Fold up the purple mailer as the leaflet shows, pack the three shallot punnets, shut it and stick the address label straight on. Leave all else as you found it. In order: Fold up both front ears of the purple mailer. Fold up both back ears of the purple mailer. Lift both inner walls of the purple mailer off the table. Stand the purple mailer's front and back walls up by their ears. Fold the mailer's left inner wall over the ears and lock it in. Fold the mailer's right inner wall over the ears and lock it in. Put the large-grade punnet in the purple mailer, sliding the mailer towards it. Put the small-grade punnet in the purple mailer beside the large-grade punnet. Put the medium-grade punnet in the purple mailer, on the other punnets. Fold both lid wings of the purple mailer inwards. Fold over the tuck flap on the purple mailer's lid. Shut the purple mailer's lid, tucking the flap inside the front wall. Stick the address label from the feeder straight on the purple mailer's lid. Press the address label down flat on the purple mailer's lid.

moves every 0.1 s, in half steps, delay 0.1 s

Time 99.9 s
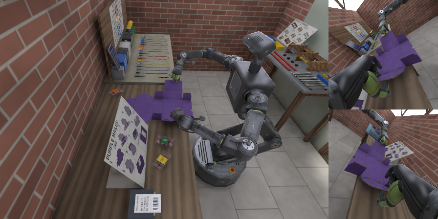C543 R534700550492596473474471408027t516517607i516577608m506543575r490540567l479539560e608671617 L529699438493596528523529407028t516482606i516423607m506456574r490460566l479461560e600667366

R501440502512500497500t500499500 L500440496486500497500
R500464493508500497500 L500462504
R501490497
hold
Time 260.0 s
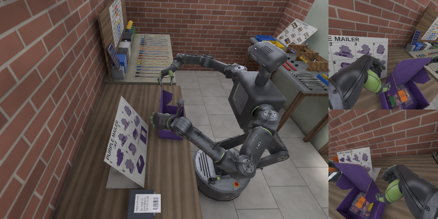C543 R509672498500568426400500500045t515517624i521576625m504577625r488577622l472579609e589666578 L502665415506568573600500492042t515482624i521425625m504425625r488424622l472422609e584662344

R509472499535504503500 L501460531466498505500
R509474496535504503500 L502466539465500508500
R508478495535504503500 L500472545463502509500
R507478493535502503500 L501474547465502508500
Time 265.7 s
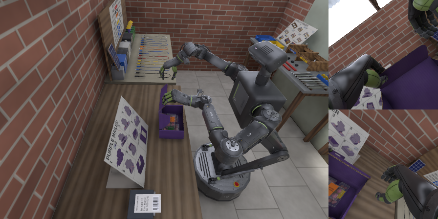C543 R510658489497600501400497505045t515517624i521576625m504577625r488577622l472579609e567640549 L506663439419557513556582489000t515460623i521448626m504449625r487451622l473450609e575662355

R475512435499502487500 L507538503511500536500e504558502
R478512436500500488500 L508538502511500536500
R480514439498500489500 L507538503511500536500
R482520445499502491500 L506540501511502536500m501505498r502508496
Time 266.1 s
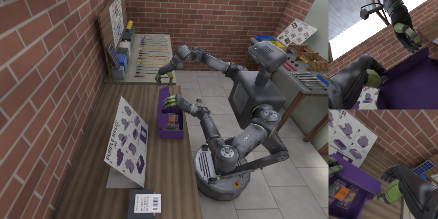C543 R504661472509600499401509506045t515517624i521576625m504577625r488577622l472579609e561639533 L507669439405528515527596495000t515461624i521449626m503449625r487450622l473450609e576674355

R482524454500502493500 L506542501508502535500
R487526461500500493500 L504542502508500535500e500544522
R492518477500500496500 L502532503508502523500
R497508492 L502520503
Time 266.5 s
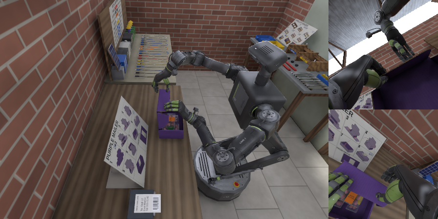C543 R502665464514599500401514506045t515517624i521576625m504577625r488577622l472579609e558640523 L508674439401505516504600498000t515461624i521449625m504449625r487450622l473451609e576683358

hold
hold
R504520502 Li498519490m500504498l499502499
R505538504
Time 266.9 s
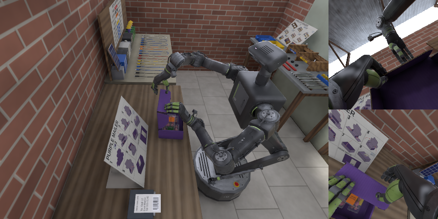C543 R502667464514599500401514506045t515517624i521576625m504577625r488577622l472579609e558641524 L509674439401502517502600499000t515462624i521450625m504449625r487449622l473451609e576683359

R506544506
R508540505
R507526503e501508513
hold
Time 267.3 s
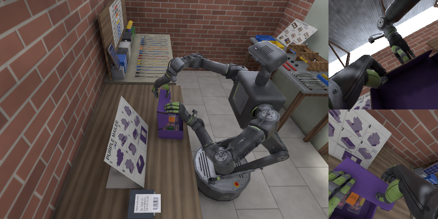C543 R503674465514599499401514506046t515516624i521576625m504577625r488577622l472579609e558645527 L509675439401503517503600499000t514462624i520450625m504449624r487450622l472452609e577684359

hold
Lt506467483i499518491m501503499r502509495l501501500
R501508502500500500500 Lt504474489i499514494m500502500r501507497
Lt501491497i500505498m500501500r500502499l500501500
Rt500501500 Lt500501500i500499500m500499500r500499500l499498500
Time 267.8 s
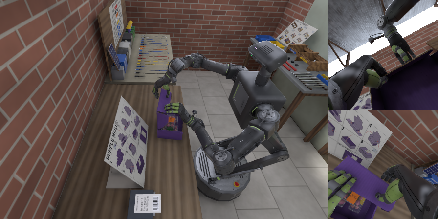C543 R503674465515599499401515507045t515516624i521576625m504577625r488577622l472579609e558644527 L509675439402503517503600499000t514463624i519450625m504448625r487449622l472452609e576684359

Rt500501500 Lt500503500i501496500m500497500r500497500
Lt500504500i500493501m500495500r500496500l499495500
Lt501511500i500484500m500487500r499484500l499483500
Lt501509500i500487500r501486500l500485501
